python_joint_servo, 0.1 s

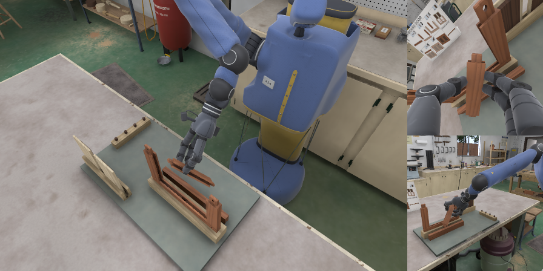R joints 144 19 -119 118 -62 -8 -39, 794 0 187, 74 3 -67, -46 -70 -54, 30, tips 0 -27 176, 15 25 178, -15 25 178. Torso joints 478. Base. Camera 1107 356 890, -48 -42 -77, -63 77 -3
arm.servo_j([2.506, 0.327, -2.080, 2.058, -1.076, -0.139, -0.680])
arm.gripper.move(0.030)
arm.move_thumb(0.000, -0.027, 0.176)
arm.move_index(0.015, 0.025, 0.178)
arm.move_middle(-0.015, 0.025, 0.178)
torso.move(0.478)
base.move(0.000, 0.000, 0.000)

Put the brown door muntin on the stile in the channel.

arm.servo_j([2.539, 0.256, -2.132, 2.101, -1.083, -0.345, -0.792])
arm.gripper.move(0.015)
arm.move_thumb(0.000, -0.002, 0.166)
arm.move_index(0.015, 0.006, 0.171)
arm.move_middle(-0.015, 0.005, 0.171)
